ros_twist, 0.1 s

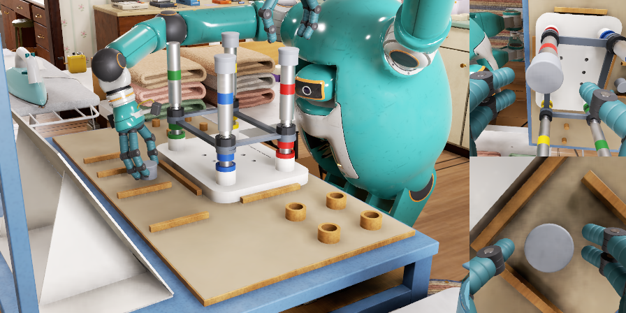R 565 -44 40, -22 25 -94, 70 72 2, 64, tips 0 -41 145, 12 40 147, -12 40 147. L 313 127 335, -5 -9 -99, 100 -1 -5, 61, tips 0 39 145, 12 -38 146, -12 -39 146. Base. Camera 1012 1100 516, -47 -81 -35, -86 51 0

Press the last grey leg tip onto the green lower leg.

right_twist: {linear: {x: 0.000, y: 0.000, z: 0.000}, angular: {x: 0.00, y: 0.00, z: 0.00}}
right_gripper: {position: 0.064}
right_thumb: {thumb_x: 0.000, thumb_y: 0.000, thumb_z: 0.000}
right_index: {index_x: 0.000, index_y: 0.000, index_z: 0.000}
right_middle: {middle_x: 0.000, middle_y: 0.000, middle_z: 0.000}
left_twist: {linear: {x: 0.084, y: 0.193, z: 0.056}, angular: {x: 0.05, y: -0.03, z: 0.00}}
left_gripper: {position: 0.064}
left_thumb: {thumb_x: 0.000, thumb_y: 0.000, thumb_z: 0.000}
left_index: {index_x: 0.000, index_y: 0.000, index_z: 0.000}
left_middle: {middle_x: 0.000, middle_y: 0.000, middle_z: 0.000}
cmd_vel: {linear: {x: 0.000, y: 0.000}, angular: {z: 0.00}}
